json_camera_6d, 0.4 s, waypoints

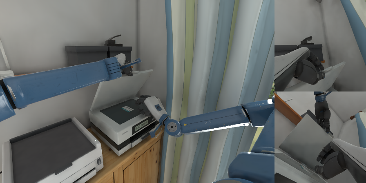R 11 100 820, -54 12 83, -23 -97 -1, 16, tips 22 48 177, 29 86 178, 5 85 178, -17 87 173, -39 89 155. L -44 -116 755, 34 34 87, 31 84 -45, 6, tips 22 -56 177, 30 -82 178, 6 -83 175, -18 -80 172, -39 -83 155. Camera 587, 0 -94 -33
{"right": {"position": [0.011, 0.100, 0.820], "rotation": [-0.810, 0.193, -0.554, -0.227, -0.974, -0.007], "gripper": 0.016, "thumb": [0.022, 0.048, 0.177], "index": [0.029, 0.086, 0.178], "middle": [0.005, 0.085, 0.178], "ring": [-0.017, 0.087, 0.173], "little": [-0.039, 0.089, 0.155]}, "left": {"position": [-0.044, -0.116, 0.755], "rotation": [0.886, -0.429, -0.177, 0.314, 0.835, -0.452], "gripper": 0.006, "thumb": [0.022, -0.056, 0.177], "index": [0.030, -0.082, 0.178], "middle": [0.006, -0.083, 0.175], "ring": [-0.018, -0.080, 0.172], "little": [-0.039, -0.083, 0.155]}}

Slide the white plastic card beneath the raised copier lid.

{"right": {"position": [0.093, 0.096, 0.769], "rotation": [-0.840, 0.180, -0.511, -0.165, -0.983, -0.075], "gripper": 0.016, "thumb": [0.022, 0.048, 0.176], "index": [0.029, 0.086, 0.178], "middle": [0.005, 0.084, 0.178], "ring": [-0.017, 0.086, 0.173], "little": [-0.039, 0.090, 0.155]}, "left": {"position": [-0.045, -0.117, 0.756], "rotation": [0.889, -0.422, -0.178, 0.309, 0.839, -0.448], "gripper": 0.000, "thumb": [0.020, -0.078, 0.169], "index": [0.029, -0.070, 0.173], "middle": [0.006, -0.082, 0.176], "ring": [-0.018, -0.080, 0.172], "little": [-0.039, -0.083, 0.155]}}
